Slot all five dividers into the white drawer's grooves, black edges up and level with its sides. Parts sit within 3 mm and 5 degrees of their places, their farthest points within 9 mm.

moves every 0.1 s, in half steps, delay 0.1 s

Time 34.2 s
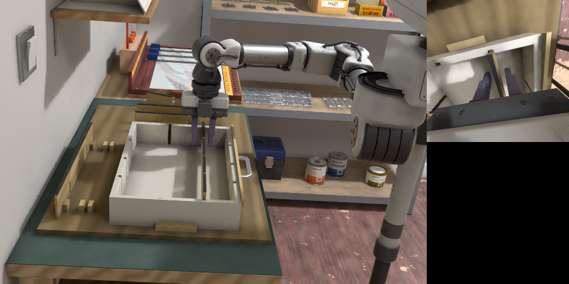C524 R505639553499600499600501502030e592587573

R500500498
R501500492
R502500478
R503502462
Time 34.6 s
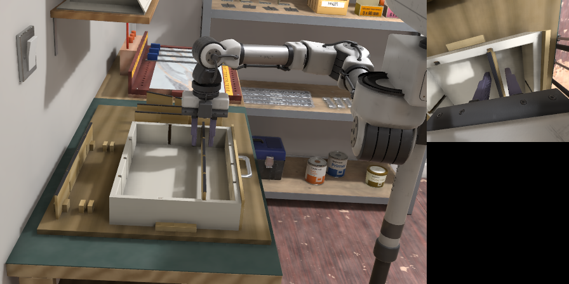C524 R505639552499600500600501502030e592587573

R502504442e484506501
R502506422
R501506408
R503506404
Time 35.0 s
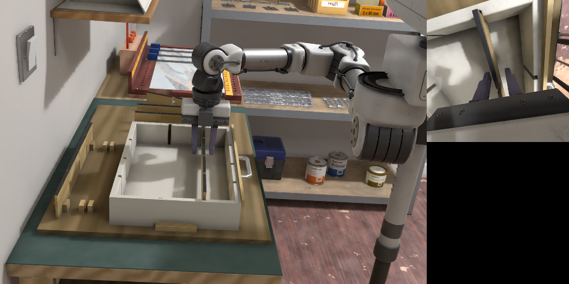C524 R506639540499600500600501502030e589587574

R505506412
R504506428
R502504450
R500502470
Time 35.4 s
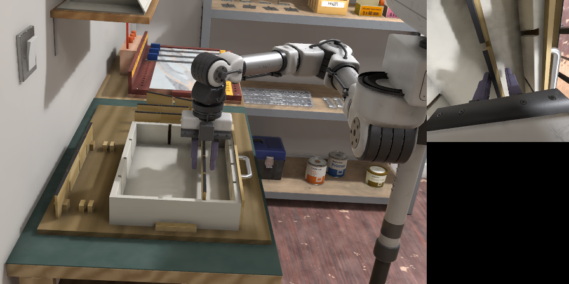C524 R506641523499600500600501502030e582586573

R501500486
R500500494
hold
hold
